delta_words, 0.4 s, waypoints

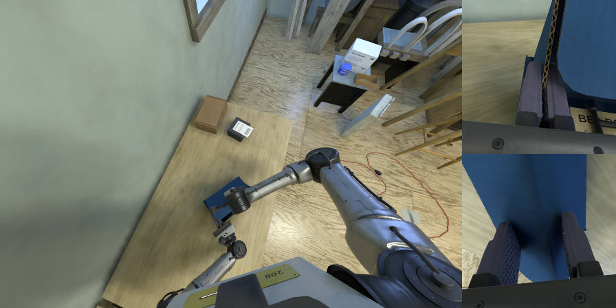R 9 756 67, -10 99 14, -56 -17 81, 41. L -76 824 -17, -59 0 80, 80 -1 59, 2. Base. Camera 945, 0 93 36, 100 0 0

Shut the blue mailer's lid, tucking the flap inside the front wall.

R down 2 away 2 tipaway 0 close 1 L near 5 cw 2 tipleft 1 open 20 B500500500
